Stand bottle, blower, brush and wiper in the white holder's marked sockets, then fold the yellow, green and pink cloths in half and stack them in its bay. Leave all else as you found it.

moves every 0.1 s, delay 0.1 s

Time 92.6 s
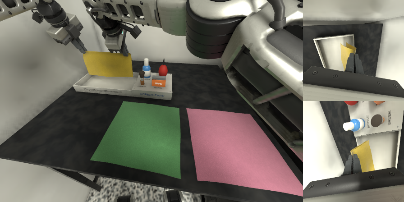C542 R477544377509578562489563423002e529506298 L425544385507588547540455580002e416511289 E495542

R504519525509500499500 L502518524512499499500
R502525509503500500500 L500525509505499500500e493509500
R500529494496500500500 L498529493497500500500
R498530484490501501500 L496528483493500501500
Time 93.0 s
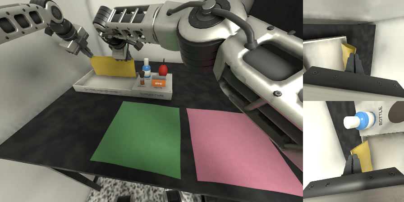C542 R478553384509572569490569429002e528512300 L426553391508582556538445574002e414516289 E495542

R498529479487501502500 L495529479491500502500
R498528477486500502500 L496529477490500501500
R498528476486500502500 L496529476490500501500
R497529476486500501500 L495529476490500502500
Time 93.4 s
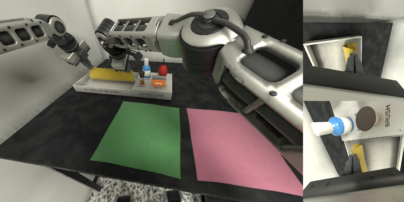C542 R476565375507584554488554417002e530515302 L425565382507589545539456581002e408519287 E495542

R498528478487500502500 L495528477490500502500e493503495
R498524480488500502500 L496525479491500502500
R499520483489501501500 L497520482492500501500
R499514486491500500500 L497515485493500501500
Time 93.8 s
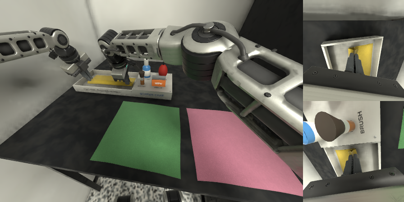C542 R475578365505594535487535407002e531521304 L423577372505595532540469586002e404521285 E495542

R499510489493500500500 L497510488493500501500
R500504494 L498505493
hold
R501501499499500500500
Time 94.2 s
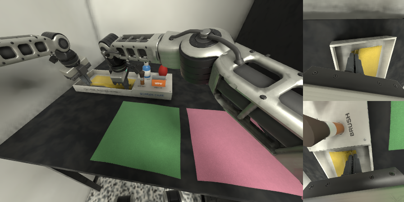C542 R475580362504595530487530405002e531522304 L423580369505596526540474588002e404522285 E495542

hold
R501501500500500500511 L499501500499500501511
L499501499
R500500499 L500501498
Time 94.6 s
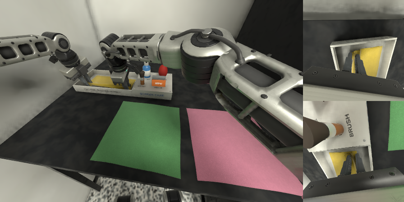C542 R475580361504596529487529405013e531522304 L422580369504597526540475588013e404522285 E495542

R499500494 L499499495
R499499491 L498498491500499501500
R499494489499500500500 L498494489
R498488489499500500507 L499488489499500500508
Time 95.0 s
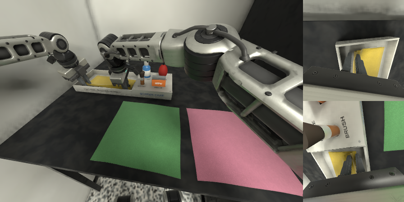C542 R475580359504596529487529405013e533520305 L422580366503597525540476588013e402521283 E495542

R498476490499500500500 L499476490498500500500
R499464491498500500515 L500464490496500501514
R500455488495500500500 L500455488493500501500e509476501
R500450479493500501505 L502450480489500501505
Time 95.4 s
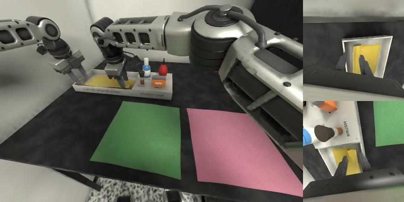C542 R474567354504596526487527405035e534515303 L422567361502598521540480589035e401517280 E495542

R505464468491500501500 L506464468485500502500
R511481456489500501500 L512480455482500503500
R516491448488500502500e534483503 L516491448482500503500
R520498447489501502500 L521499448484500502500
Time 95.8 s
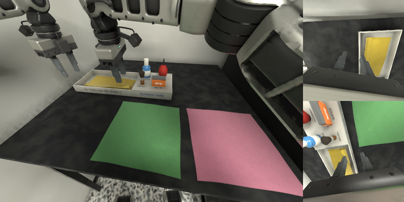C542 R477554338502599513486513402040e540505302 L425553345499600499540502591040e403508279 E495542

R528503452491501501500 L527504452489500501500e492495490
R535505457493501501500 L534506458494500501500
R541506463495501500500 L542506464498500500500
R545507468 L546507470502501499500
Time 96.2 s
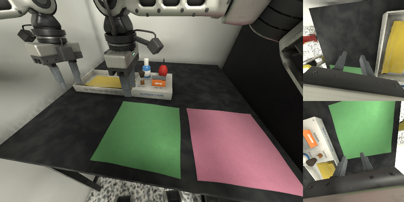C542 R491554318500600501485501401040e559501303 L438555325496599486540515590040e400506274 E495542

R547507471499501500500 L548508473505501498500
R548507473499501500500 L550509475506501498500e508491503
R547508474499501500500 L549509476506501498500
R544508476499501500500 L545508478506501498500
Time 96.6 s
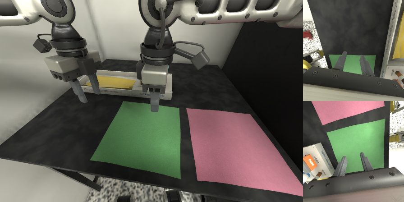C542 R511557305500600500484500401040e581501300 L459558314497600493542507590040e402504275 E495542

R533506482 L534505483504501499500
R521504488499501499500 L522503489502500499500
R510502494 L510503495501500499500
L503501498
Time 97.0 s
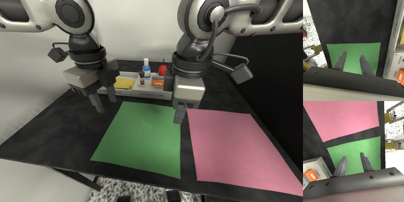C542 R524559298500600500483500401040e595503295 L472560307498600499543501590040e407500278 E495542

hold
hold
R500508500e500500500 L500508500
R500518500 L500518501500500499500
R500530500 L500530501
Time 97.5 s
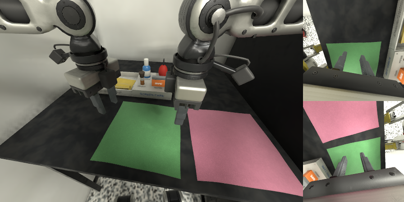C542 R524561298500600499483499402040e596503294 L473561307499600499543501590040e407501278 E495542

R500539500 L500538501501501499500
R500537500 L500535501e500512506
R499530500 L500528500e500509505
R500521500501500501500 L500521499e501508505
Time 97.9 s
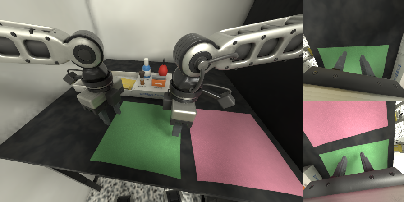C542 R524576298501600499483499402040e595509298 L473576307500600500544500590040e407507281 E495542

R500514500 L500515500e500506503
R500507500 L501507500e501503502
R500502500 L500502500e499501500
Le500500500
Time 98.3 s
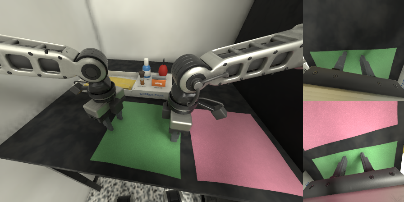C542 R524583298500600500483500402040e595513299 L473583307500600500544500590040e407509283 E495542

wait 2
R500501500 L500501500
R500502500
L500502500
R499502500500500500492 L501502500500500500492
L500502500
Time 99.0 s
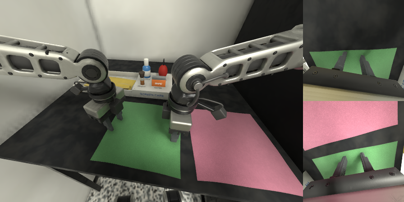C542 R524583298500600500483500402040e595513299 L473583307500600500544500590040e407510283 E495542

R500502500500500500490 L500502501500500499492
hold
R500503501500500500490 L500502501500500500490
hold
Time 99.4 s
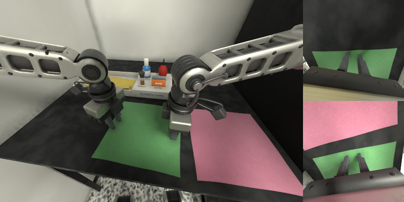C542 R524583298500600500483500402026e595513300 L473583307501600500544500590025e407510283 E495542

R501502501500501500493 L500502500500500500494
hold
R500503500499500500495 L500503500500500500495
R500503500499500500495
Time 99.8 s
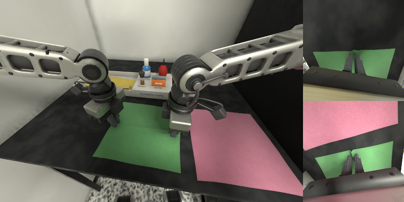C542 R524583298500600500482500402009e595513299 L473583307500600500544500590008e407510283 E495542

R501503499 L500502500
hold
R500503499
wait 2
L500496500500500499509
